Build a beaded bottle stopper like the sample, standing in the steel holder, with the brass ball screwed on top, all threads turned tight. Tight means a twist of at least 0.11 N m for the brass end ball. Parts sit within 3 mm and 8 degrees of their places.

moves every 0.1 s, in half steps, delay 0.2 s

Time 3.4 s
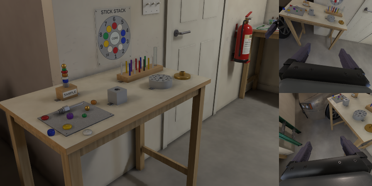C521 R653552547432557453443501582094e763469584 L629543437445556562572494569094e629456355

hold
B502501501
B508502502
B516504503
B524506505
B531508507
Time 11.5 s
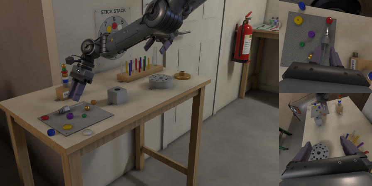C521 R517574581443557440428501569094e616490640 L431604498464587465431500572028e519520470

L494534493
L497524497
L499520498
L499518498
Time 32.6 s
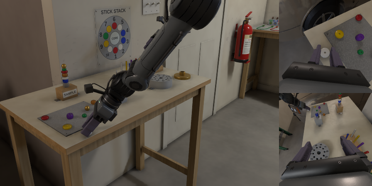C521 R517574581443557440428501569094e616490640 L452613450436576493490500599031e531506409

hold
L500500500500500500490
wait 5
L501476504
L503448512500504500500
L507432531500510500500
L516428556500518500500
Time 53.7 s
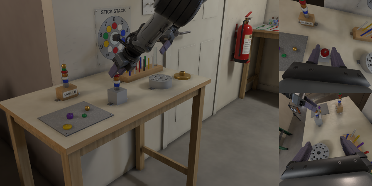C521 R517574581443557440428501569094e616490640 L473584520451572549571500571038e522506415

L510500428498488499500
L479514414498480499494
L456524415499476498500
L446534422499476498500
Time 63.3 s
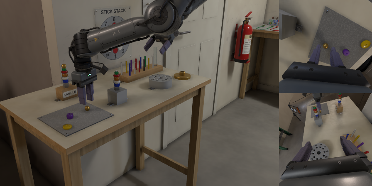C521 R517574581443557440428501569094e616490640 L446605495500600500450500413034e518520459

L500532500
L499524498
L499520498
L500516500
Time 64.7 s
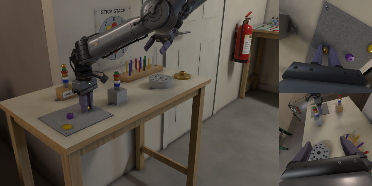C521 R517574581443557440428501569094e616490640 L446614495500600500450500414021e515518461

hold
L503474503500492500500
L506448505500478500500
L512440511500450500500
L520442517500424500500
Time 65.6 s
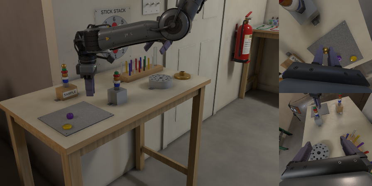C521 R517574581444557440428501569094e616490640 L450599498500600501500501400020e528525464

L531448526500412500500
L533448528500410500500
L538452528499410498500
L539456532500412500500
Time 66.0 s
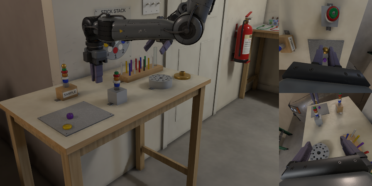C521 R517574581444557440428501569094e616490640 L457587504499600500562500422020e540529471

L542464536500412500500
L542470536500414500500
L546476536500414500500
L547486538500418500500e514502490
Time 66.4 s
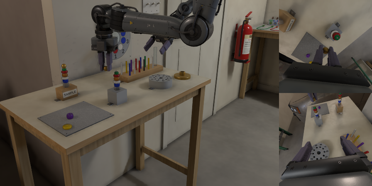C521 R517574581444557440428501569094e616490640 L467576512500600500599500486020e546531471

L535510527500438500500
L517526514502462499500
L505522503
L501508502500496500500
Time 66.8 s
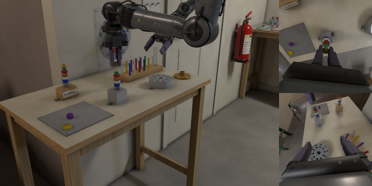C521 R517574581443557440428501569094e616490640 L475576518500600500592501538020e549531468

hold
hold
L499506498
L500512500
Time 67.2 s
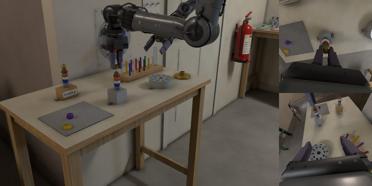C521 R517574581443557440428501569094e616490640 L475578519500600500591500542020e550531468

L500514500
L500510500
L500506500
hold
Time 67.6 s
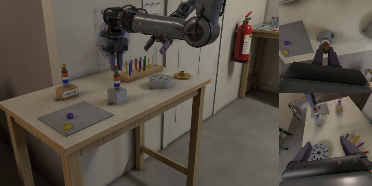C521 R517574581443557440428501569094e616490640 L475580519500600500591500542020e550531468

hold
L500504500500548500500
L500504500500598500500
L500502500500616500500
L500502500500618500500
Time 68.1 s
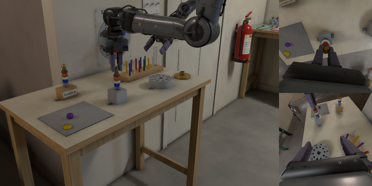C521 R517574581443557440428501569094e616490640 L475580519500600500596500529020e550531468

L500502500500620500500
L500502500500618500500
L500502500500618500500
L502502499500618500500
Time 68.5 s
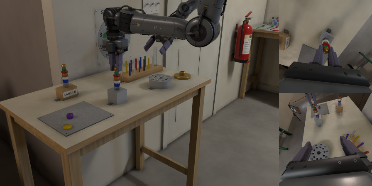C521 R517574581443557440428501569094e616490640 L475580519500600500583500444020e552531471

L502502499500616500500e495496526
L502502499500616500500
L500502500499616498500
L500502500499614498500
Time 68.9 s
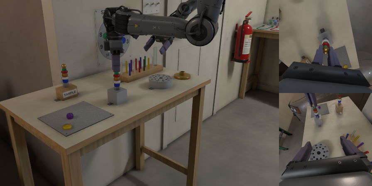C521 R517574581443557440428501569094e616490640 L475580519500600500509500400020e551531476

L500502500500598500500
L502502499500574500510
L501502498500540500509
L499502498500514500500
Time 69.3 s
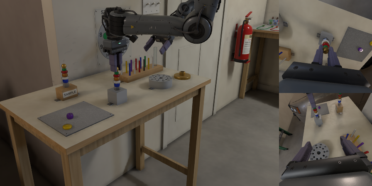C521 R517574581443557440428501569094e616490640 L475580519500600500433500426020e549529481

hold
hold
hold
hold
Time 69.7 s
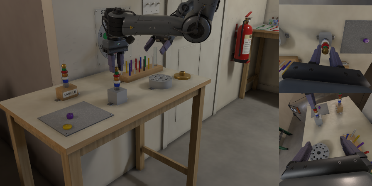C521 R517574581443557440428501569094e616490640 L475580519500600500420500440030e549529482

hold
hold
L500500500500450500500
L500500500500400500500
L502500499500382500500
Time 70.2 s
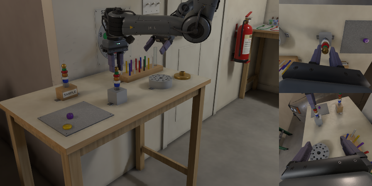C521 R517574581443557440428501569094e616490640 L475580519500600500423500436029e549529482

L501498502500382500500
L500500500500382500500
L500500500500382500500
L502502499500382500500
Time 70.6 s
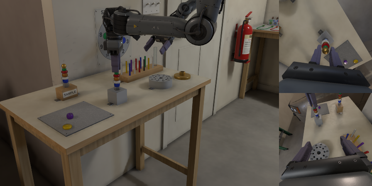C521 R517574581444557440428501569094e616490640 L475580519500600500501500400029e551530476

L500500500501382502500
L498500501501382502500e499502488
L499500498500382500500
L500500500500382500500
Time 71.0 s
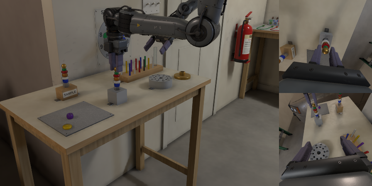C521 R517574581443557440428501569094e616490640 L475580519500600500571500430029e552531472

L500500500500382500500
L500500500500384500500
L500500500500384500500
L500500500500382500500
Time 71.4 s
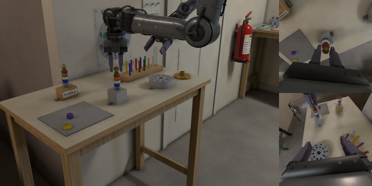C521 R517574581443557440428501569094e616490640 L475580519500600500597500524029e551531469

L500500500500384500500
L500500500500398500500
L500500500500412500500
L501500502500418500500
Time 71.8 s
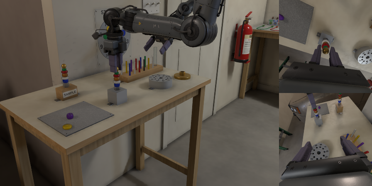C521 R517574581443557440428501569094e616490640 L475580519500600500544500590029e547531467

L500500500498422501500
L498498501500432500471
L498500499500460500500
hold
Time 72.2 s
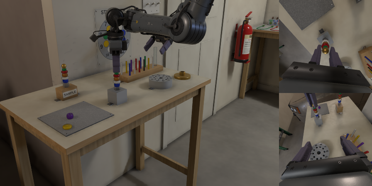C521 R517574581443557440428501569094e616490640 L475580519499600500485500599029e538529466

hold
hold
hold
hold
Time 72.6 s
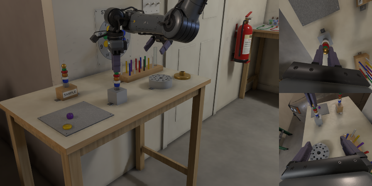C521 R517574581443557440428501569094e616490640 L475580519500600500474500597019e532527467

hold
L500498500499548498500
L500498500499596498500
L500498500500612500500
L500498500500612500500
L500498500500612500500
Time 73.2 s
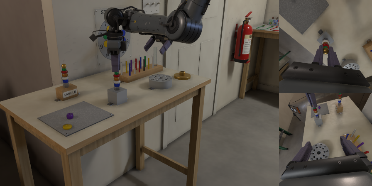C521 R517574581444557440428501569094e616490640 L475580519500600500519500598019e535528467

L500498500502612499500
L500498500502614499500
L500498500500612500500
L500498500500612500500
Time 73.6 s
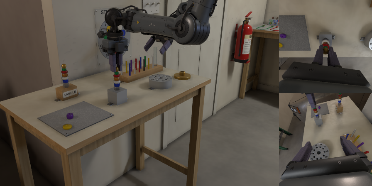C521 R517574581444557440428501569094e616490640 L475580519500600500587500550019e541530466

L500498500500612500500
L500498500500612500500
L500498500500612500500
L500498500500612500500
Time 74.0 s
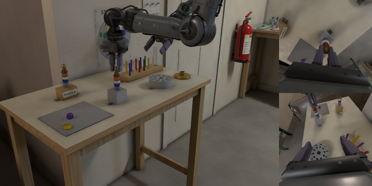C521 R517574581444557440428501569094e616490640 L475580519500600500597500477019e546531466

L500498500499612498500
L500498500499612498500
L500498500500612500500
L498498501500612500500
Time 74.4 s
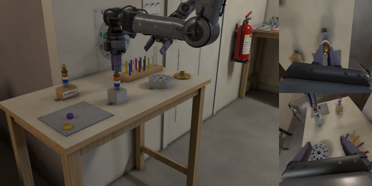C521 R517574581444557440428501569094e616490640 L475580519500600500537500407019e550531468

L498498501500612500500
L498498501500612500500
L500498500500612500500
L500498500500612500500
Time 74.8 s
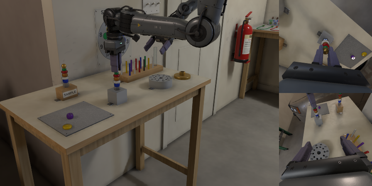C521 R517574581443557440428501569094e616490640 L475580519500600500454500411019e551531470

L500498500500612500500
L500498500500612500500
L500498500500612500500
L500498500499612498500
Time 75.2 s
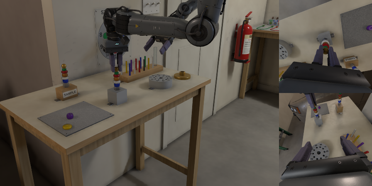C521 R517574581443557440428501569094e616490640 L475580519500600500403500476019e552531474

L500498500499612498500e487492533
L500498500500612500500
L500498500500610500500
L500498500500594500500
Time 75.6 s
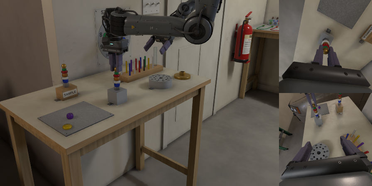C521 R517574581443557440428501569094e616490640 L475580519500600500418500558019e550530479

L500498500500572500510
L500498500500540500500e499498504
hold
hold
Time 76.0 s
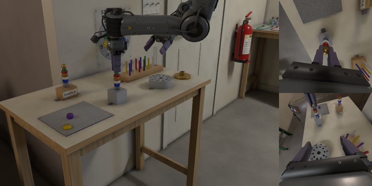C521 R517574581443557440428501569094e616490640 L475580519500600500469500595019e548528484

hold
hold
L500500500500452500500
L500500500500404500500
L500500500500388500500
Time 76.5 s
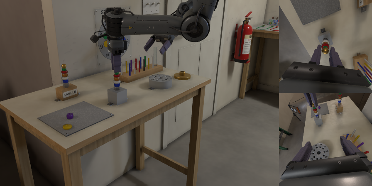C521 R517574581443557440428501569094e616490640 L475580519500600500470500596029e548528483

L500500500500388500500
L500500500500388500500
L500500500500388500500
L500500500500388500500
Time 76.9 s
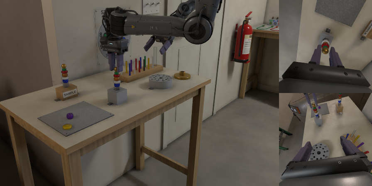C521 R517574581444557440428501569094e616490640 L475580519500600500412500547029e550530478

L500500500500388500500
L500500500500388500500
L500500500500388500500
L500500500500388500500
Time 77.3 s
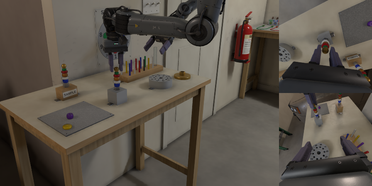C521 R517574581443557440428501569094e616490640 L475580519500600500403500474029e552531474

L500500500500388500500
L500500500500388500500
L500500500500390500500
L500500500498388501500
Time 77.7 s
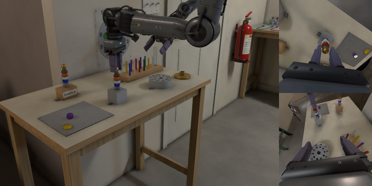C521 R517574581443557440428501569094e616490640 L475580519500600500466500406029e551531470

L500500500500388500500
L499500498500388500500
L500500500500388500500
L498500501500388500500
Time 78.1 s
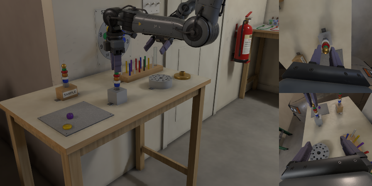C521 R517574581443557440428501569094e616490640 L475580519500600500548500412029e549531468

L498500501500388500500
L500500500500388500500
L502500499500388500500
L500498500500390500500
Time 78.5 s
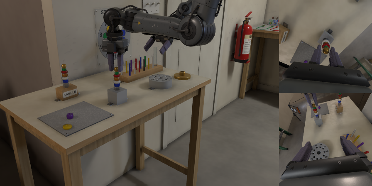C521 R517574581443557440428501569094e616490640 L475580519500600500598500479029e545531467

L500500500500388500500
L500500500500388500500
L500500500499388498500
L500500500499388498500e482494501
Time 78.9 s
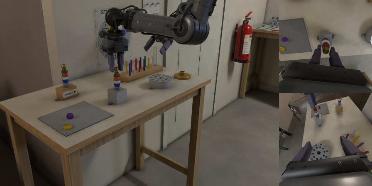C521 R517574581443557440428501569094e616490640 L475580519500600500580500560029e540529466

L500500500500392500500e492498500
L502500501500408500500e492498500
L498500501500428500471e475492501
L498500501500460500500
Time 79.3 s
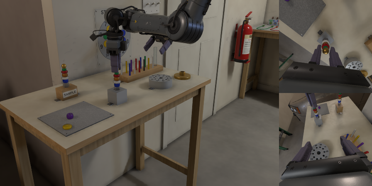C521 R517574581443557440428501569094e616490640 L475580519500600500508500600029e536528467

hold
L502500499500498500500
hold
hold
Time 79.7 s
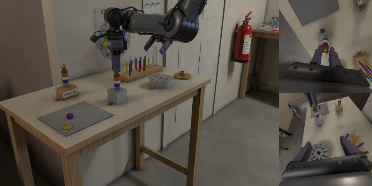C521 R517574581443557440428501569094e616490640 L475580519500600500474500597021e532527467

hold
hold
L500500500499548498500e518506499
L500500500499596498500
L500500500500612500500
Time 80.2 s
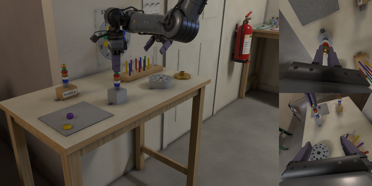C521 R517574581443557440428501569094e616490640 L475580519500600500478500598019e532527467

L499500498501614502500
L499500498500612500500
L499500498500612500500
L500500500500612500500
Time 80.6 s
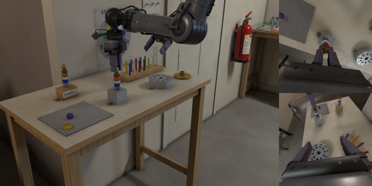C521 R517574581443557440428501569094e616490640 L475580519500600500559500581019e539529466

L500500500500612500500
L499500498500612500500
L499500498500612500500
L499500498500612500500
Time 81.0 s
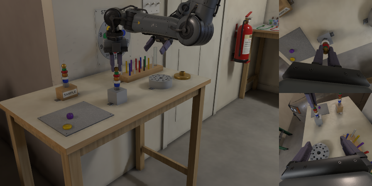C521 R517574581444557440428501569094e616490640 L475580519500600500600500509019e544530466

L500500500500612500500
L500500500500612500500
L500500500500612500500
L500500500500612500500
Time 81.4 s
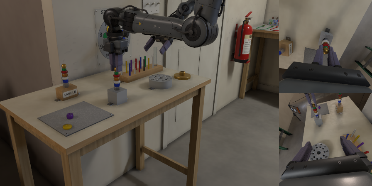C521 R517574581443557440428501569094e616490640 L475580519500600500572500431019e548531467

L500500500499612498500
L498500501499612498500
L498500501500612500500
L500498500500612500500
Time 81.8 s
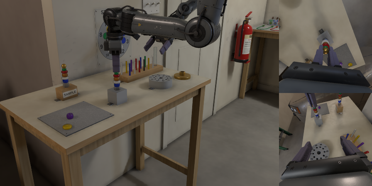C521 R517574581443557440428501569094e616490640 L475580519500600500495500400019e551532469

L500498500500612500500
L500498500500612500500
L500498500500612500500
L501498502500612500500
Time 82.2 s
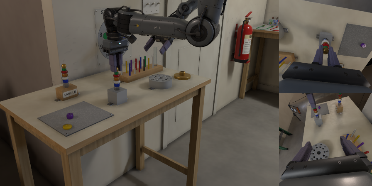C521 R517574581443557440428501569094e616490640 L475580519500600500421500438019e552531472

L501498502500612500500
L501498502499612498500
L500498500499612498500
L500498500500612500500
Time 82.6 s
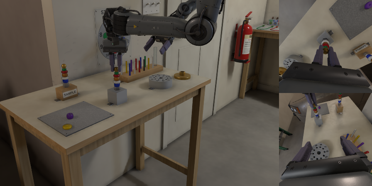C521 R517574581443557440428501569094e616490640 L475580519499600500402499519019e551531476

L500498500500608500500
L500498500500594500500
L500498500500572500510
L500498500500540500500
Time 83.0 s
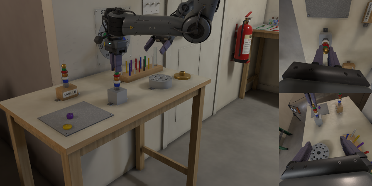C521 R517574581443557440428501569094e616490640 L475580519500600500447500585019e549529481

hold
hold
hold
hold
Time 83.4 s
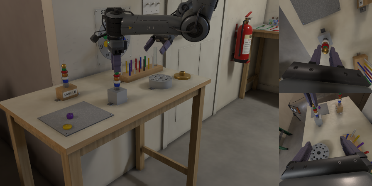C521 R517574581443557440428501569094e616490640 L475580519500600500470500596029e548528484

L500502500499452498500
L500502500500406500500
L500500500500390500500
L500498500500388500500
L500500500500388500500
